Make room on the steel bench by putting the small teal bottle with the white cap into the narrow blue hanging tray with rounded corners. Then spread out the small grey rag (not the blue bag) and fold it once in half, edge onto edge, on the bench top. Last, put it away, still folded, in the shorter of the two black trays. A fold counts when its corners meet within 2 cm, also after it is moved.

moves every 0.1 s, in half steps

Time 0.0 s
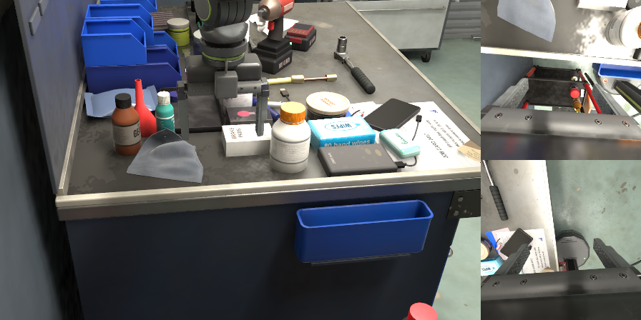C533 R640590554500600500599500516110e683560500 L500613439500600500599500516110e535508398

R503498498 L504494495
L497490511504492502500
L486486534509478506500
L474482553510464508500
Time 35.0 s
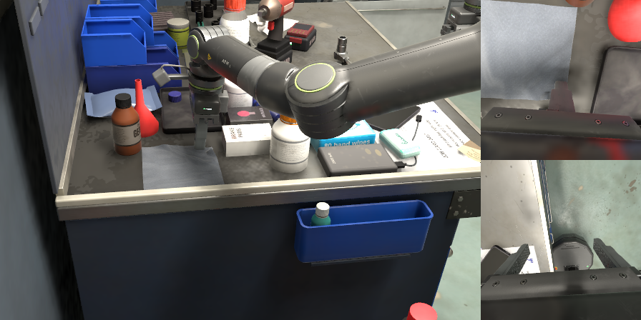C533 R640628554500600500599500516110e683598500 L487647483490599498484500599000e537590426

L506474480
L508464467501500502500
L510464459
L511468453
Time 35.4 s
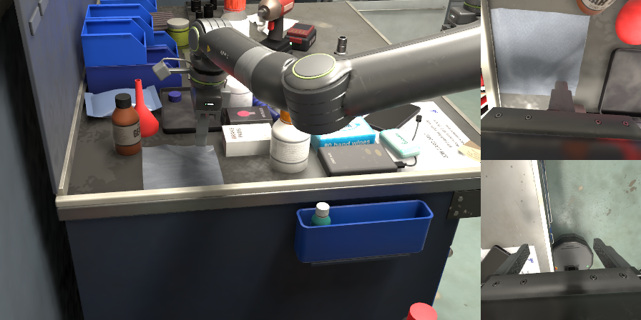C533 R640628554500600500599500516110e683598500 L488641476489599498484500599000e535582417

L511474453
L511476453
L512480458
L509486473
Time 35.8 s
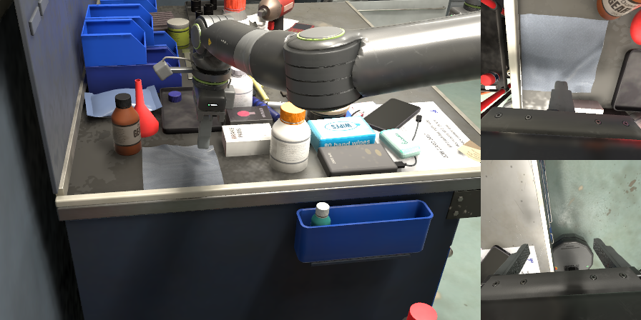C533 R640628554500600500599500516110e683598500 L490636467489599498484500599000e533569406

hold
L502496496
hold
L502500499500500500509
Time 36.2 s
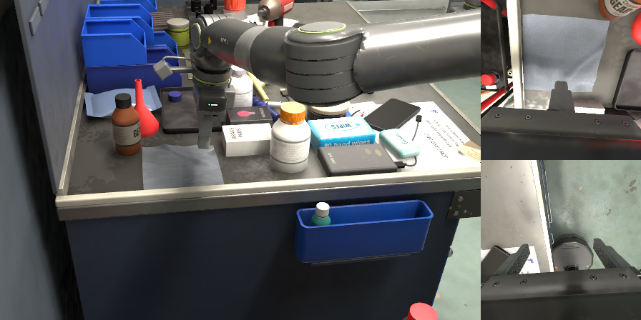C533 R640628554500600500599500516110e683598500 L489636467489599498484500599000e533567406

L498504515
L494512536497500499518
L491520557
L490526567497500499521
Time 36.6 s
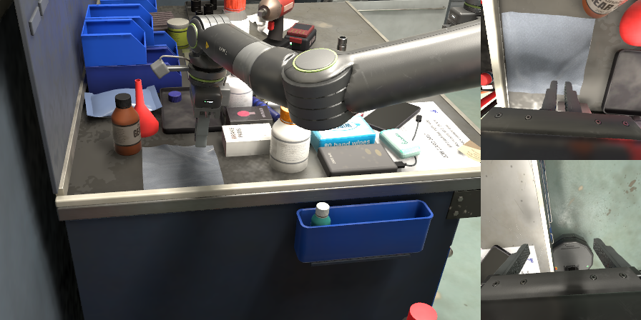C533 R640628554500600500599500516110e683598500 L487640477491600497484501599019e534580415

L493530554
L498530532498500501500
L501528513
L501524506
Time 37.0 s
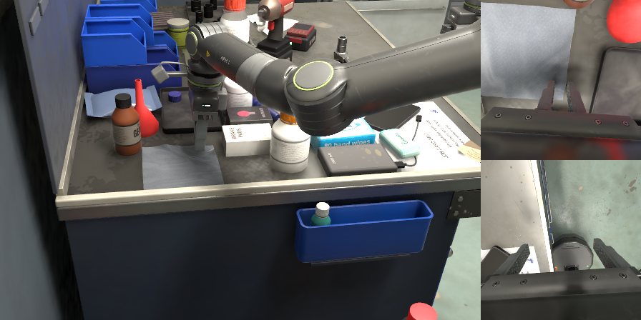C533 R640628554500600500599500516110e683598500 L486647484491599496484503599021e537589428

L501514502
hold
hold
L503506498500500500495
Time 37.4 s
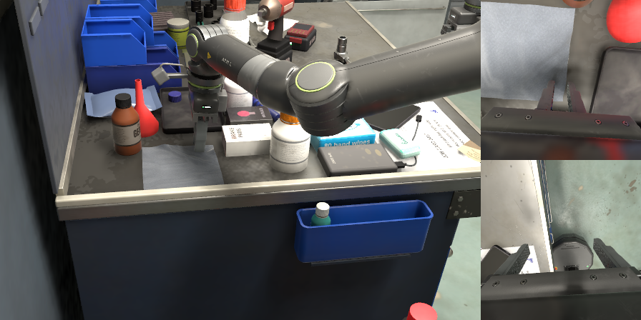C533 R641628554500600500599500516110e683598500 L486647484490599495484503599021e538590429

hold
hold
hold
L503506498502500499497
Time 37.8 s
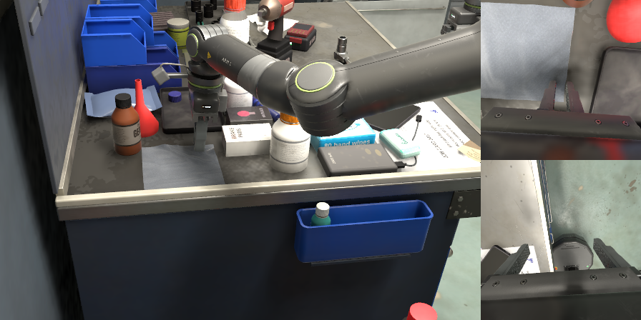C533 R641628554500600500599500516110e683598500 L486647484491599495484503599014e538590429

hold
hold
hold
L502506496501498502496
hold
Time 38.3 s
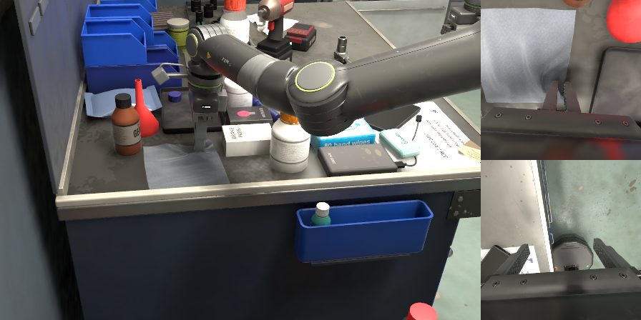C533 R641628554500600500599500516110e683598500 L486647484490599495484503599010e538590429

L502506496500500500497
hold
L503506498502500499504
hold
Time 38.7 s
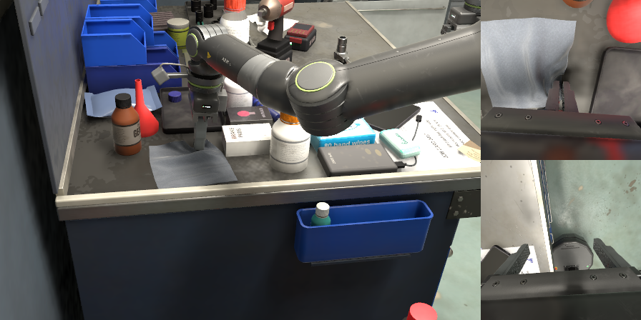C533 R641628554500600500599500516110e683598500 L486647484491599495484503599005e538590429

L503506498500500500497
hold
hold
L502506496500500500497
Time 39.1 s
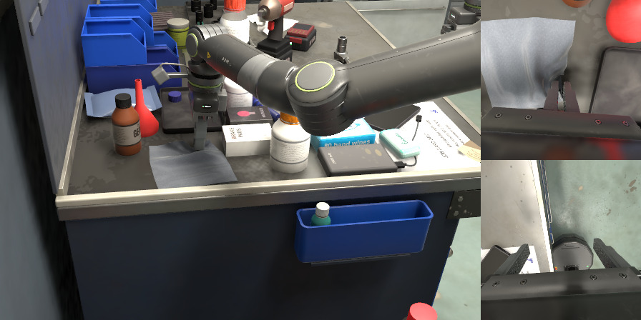C533 R640628554500600500599500516110e683598500 L486647484491599495484503599007e538590430

hold
L502506496501500502497
hold
hold
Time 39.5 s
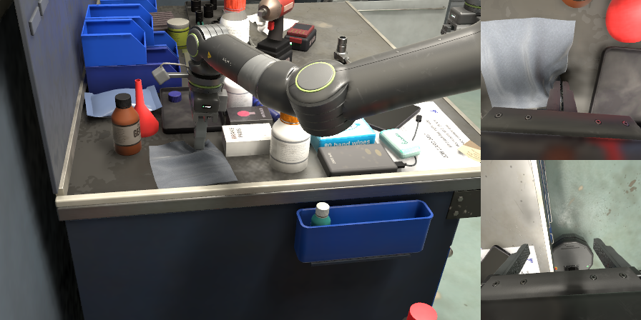C533 R641628554500600500599500516110e683598500 L486647484490599496484503599002e538590429

L502506496502500499505
hold
hold
hold
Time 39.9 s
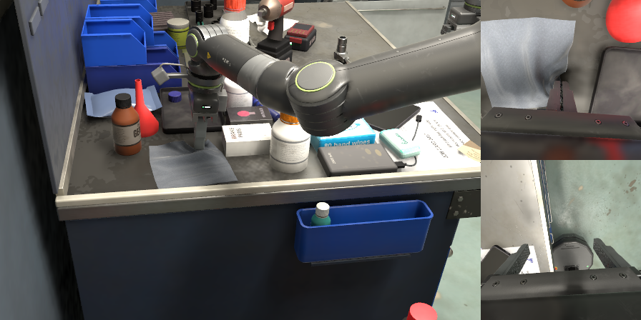C533 R641628554500600500599500516110e683598500 L486647484491599496484502599002e538590429

hold
hold
hold
L504490488
L505476478
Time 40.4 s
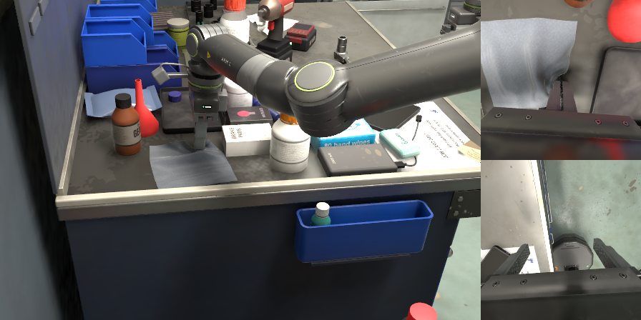C533 R640628555500600500599500516110e683598500 L486646483490599496484502599002e537590428

L507464465
L512464458
L513466452
L512472450
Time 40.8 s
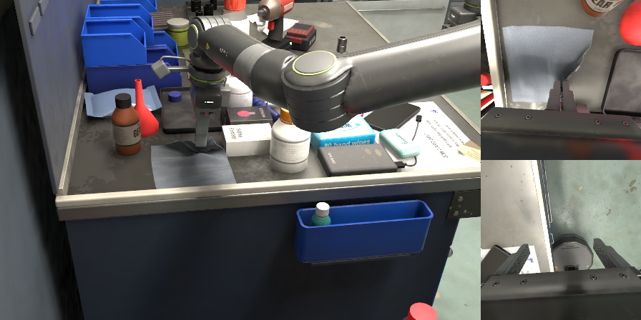C533 R640628554500600500599500516110e683598500 L488639474490599496484502599002e534581416

L512476450
L512480455
L508488471
L505494490
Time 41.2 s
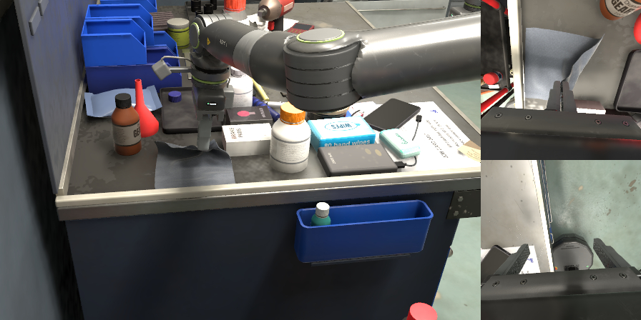C533 R640628554500600500599500516110e683598500 L489636467490599496484502599002e533569407

hold
hold
hold
hold
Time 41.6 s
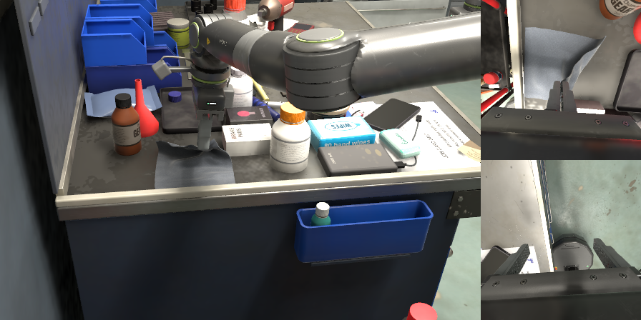C533 R640628554500600500599500516110e683598500 L489636467491599496484502599002e533569407

L510492482498492501500
L518488468498484501500
L521492461500484500500
L521500461500488500500
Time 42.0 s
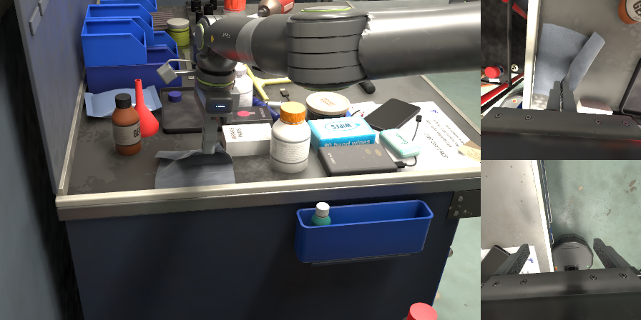C533 R640628554500600500599500516110e683598500 L492636462491599494476503597002e533560403

L520506464500490500500
L518508468500492500500
L513504480
hold
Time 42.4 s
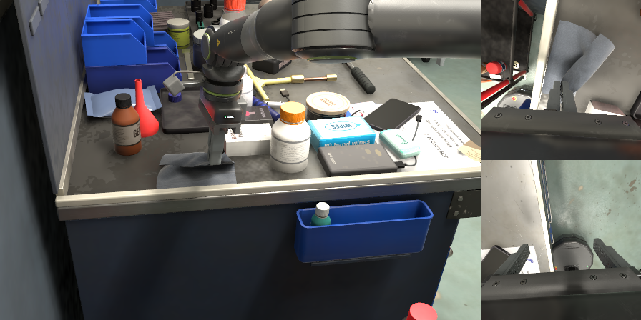C533 R640628554500600500599500516110e683598500 L495638457491599494470503595002e533551402

hold
hold
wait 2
L503494493
L502494492
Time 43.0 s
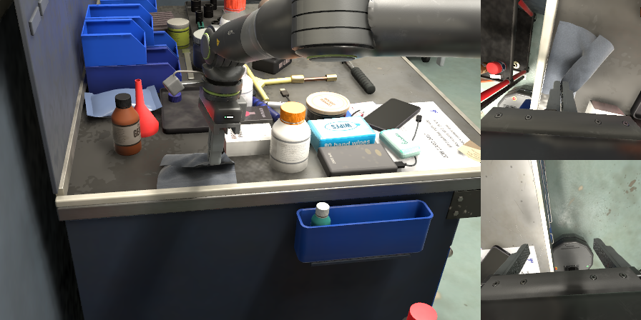C533 R640628554500600500599500516110e683598500 L495638456491599494470503595002e533551402

hold
hold
hold
L509506488503504501500
L512518478503510501500
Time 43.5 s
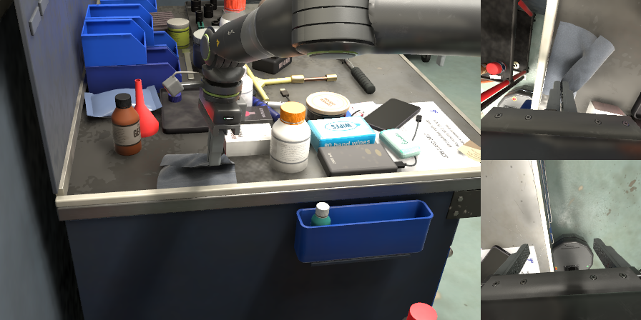C533 R640628554500600500599500516110e683598500 L495639456491599495472503596002e533549402

L513522475501512502500
L513522480501510502500
L512524488500508500500
L507524496500506500512
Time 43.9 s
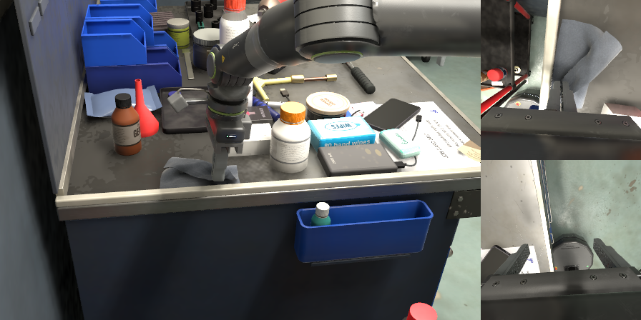C533 R640628554500600500599500516110e683598500 L497645452490599495479502598002e534552399

L504514500
hold
hold
hold
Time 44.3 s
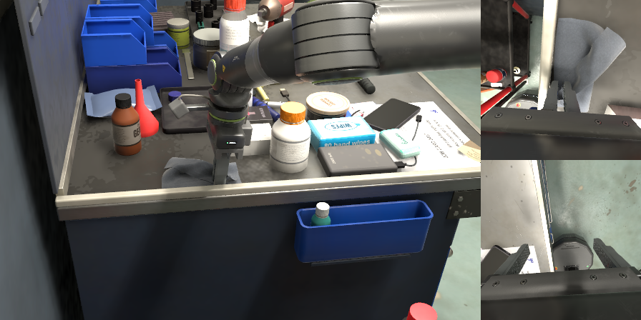C533 R640628554500600500599500516110e683598500 L497647453490599496480502598014e534556398

hold
hold
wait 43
L502492496
L501474497
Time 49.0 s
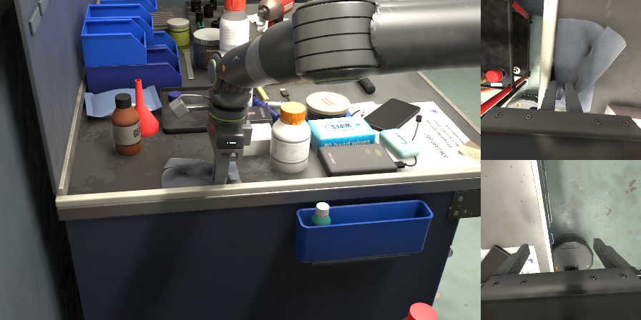C533 R640628554500600500599500516110e683598500 L497647452490599496480502598014e534556398

L493454504500502500507
L472444524502506503500
L451444542503508505512
L448454541503508505500
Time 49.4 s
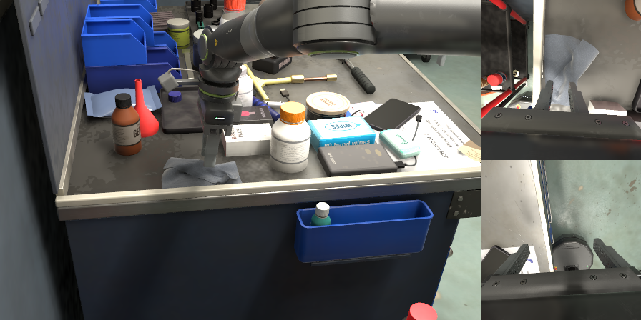C533 R641628554500600500599500516110e683598500 L491636458488599497484501599026e533552402

L460468534502508503500
L480482517
hold
hold
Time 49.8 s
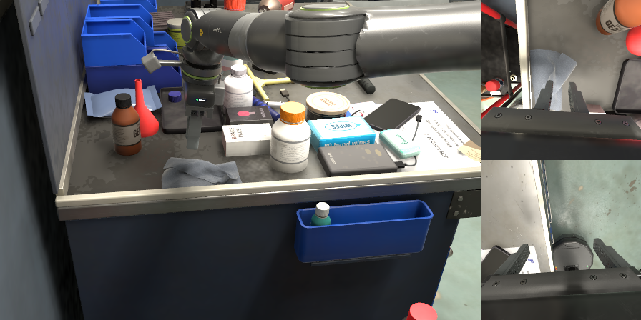C533 R640628554500600500599500516110e683598500 L484632464487599498488500599026e532560405

hold
hold
hold
L502498499
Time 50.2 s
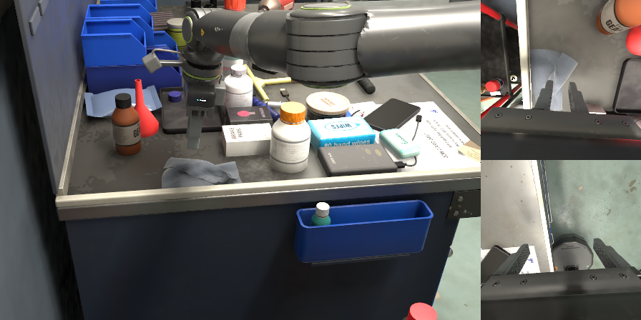C533 R640628554500600500599500516110e683598500 L485632463486599498487500599026e532560405

hold
hold
hold
L518510487502510499503
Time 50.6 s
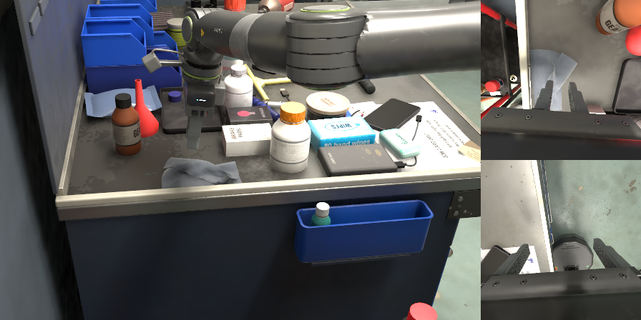C533 R640628554500600500599500516110e683598500 L485633464486599499488499599026e532561405

L530524477502520496507
L540532466503528493500
L545538463504532491500
L534538472503524493500
